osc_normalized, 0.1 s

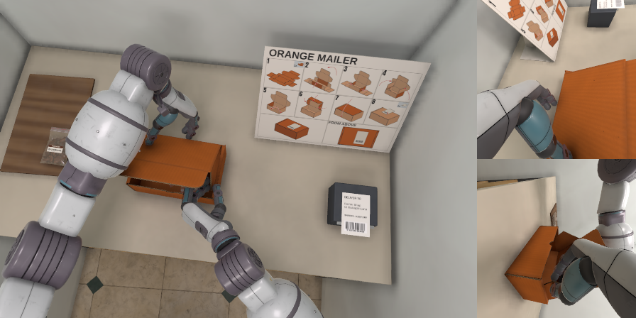R 729 -83 1005, 85 -7 -53, 14 99 9, 7, tips 20 43 152, 29 67 153, 5 72 154. L 865 49 1001, -46 34 -82, -48 68 55, 102, tips 21 3 153, 30 -119 155, 6 -119 154. Base. Camera 533 -183 1895, 31 4 -95, 12 -99 0

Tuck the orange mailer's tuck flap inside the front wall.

[-0.059, 0.005, 0.037, 0.000, 0.000, 0.000, 0.78, 0.006, -0.003, 0.000, 0.000, 0.029, 0.000, 0.000, 0.008, 0.000, 0.000, 0.000, 0.000, 0.000, 0.000, 0.000, -0.72, 0.000, 0.000, 0.000, 0.000, 0.000, 0.000, 0.000, 0.000, 0.000, 0.000, 0.000, 0.000]
